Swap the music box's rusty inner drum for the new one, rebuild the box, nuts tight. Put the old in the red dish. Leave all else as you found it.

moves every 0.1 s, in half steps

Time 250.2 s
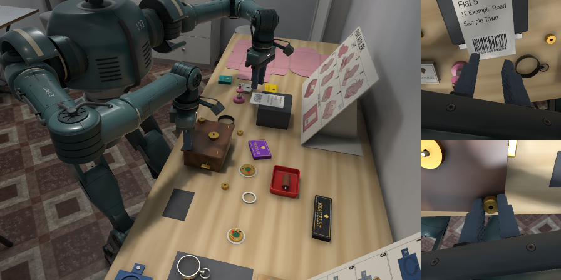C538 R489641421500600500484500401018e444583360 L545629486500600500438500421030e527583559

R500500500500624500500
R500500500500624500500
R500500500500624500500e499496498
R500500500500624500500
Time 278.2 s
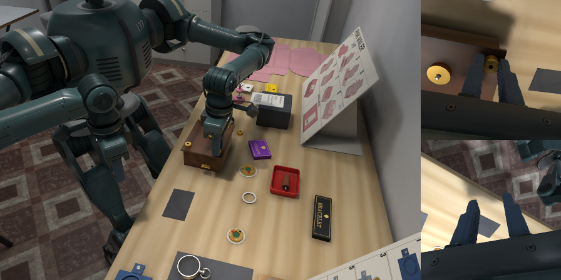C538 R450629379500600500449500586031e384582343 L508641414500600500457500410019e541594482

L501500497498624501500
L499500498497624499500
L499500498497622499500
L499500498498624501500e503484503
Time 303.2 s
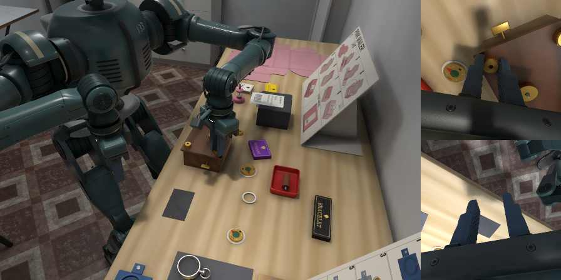C538 R450629379500600500449500586031e384583343 L508642414500600500448500586019e542590482

L502502499499594498500
L502502499500594500500
L502502499500594500500
L502502499499596498500
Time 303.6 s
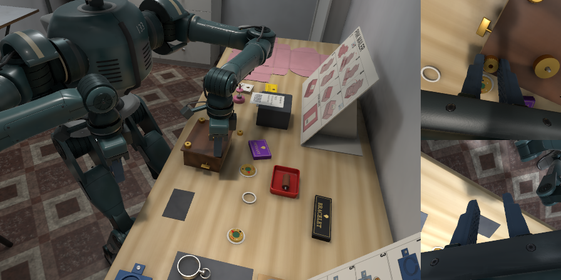C538 R450629379500600500449500586031e384583343 L508642414500600500512500599020e542589482

L500500500500470500500
hold
hold
hold
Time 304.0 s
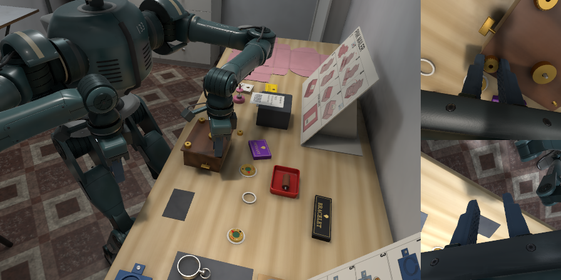C538 R450629379500600500449500586031e384583343 L508642414500600500491500600019e542590482

hold
L500500500500530500500
L500500500500554500500
L500500500500544500500
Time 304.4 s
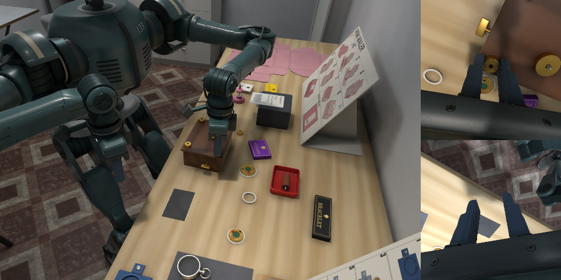C538 R450629379500600500449500586031e384583343 L508642414500600500513500599019e542589482

L500500500500520500500
hold
hold
L500500500500530500500
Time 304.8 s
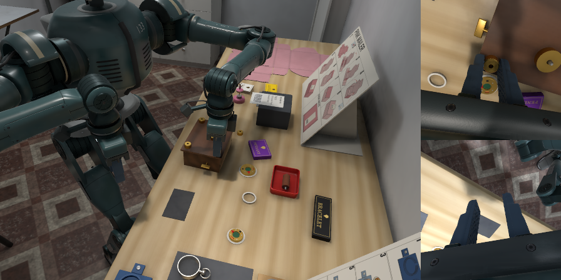C538 R450629379500600500449500586031e384583343 L508642414500600500519500598019e542589482

L500500500500554500500
L500500500500542500500
L500500500500516500500
hold
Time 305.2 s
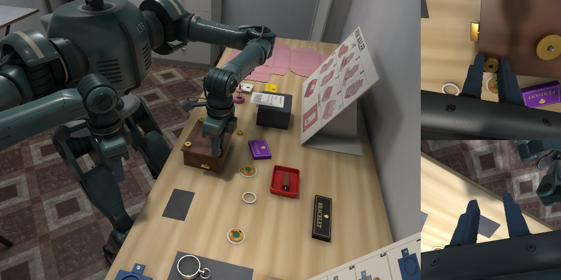C538 R450629379500600500449500586031e384583343 L508642414500600500542500591018e542589482

hold
L500500500500530500500
L500500500500554500500
L500500500500542500500
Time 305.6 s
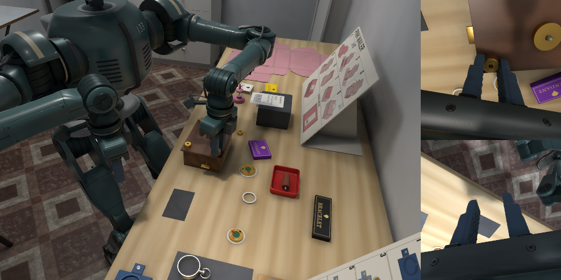C538 R450629379500600500449500586031e384583343 L508642414500600500561500579018e542589482

L500500500500518500500
hold
hold
L500500500500502500510
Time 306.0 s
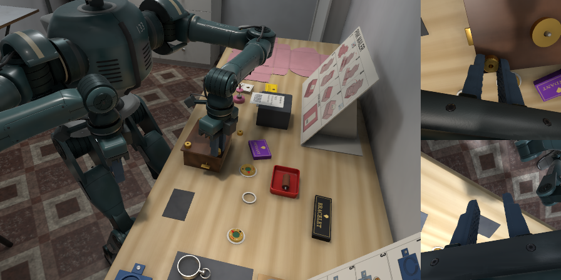C538 R450629379500600500449500586031e384583343 L508642414500600500563500577018e542589482

hold
hold
hold
L500498500
L498486501
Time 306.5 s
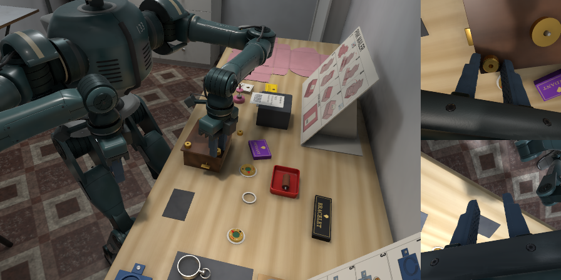C538 R450629379500600500449500586031e384583343 L508641414500600500564500577028e542589482

L501472502500496500500
L507460517500478500503
L516456537500456500500
L532468565500432500500
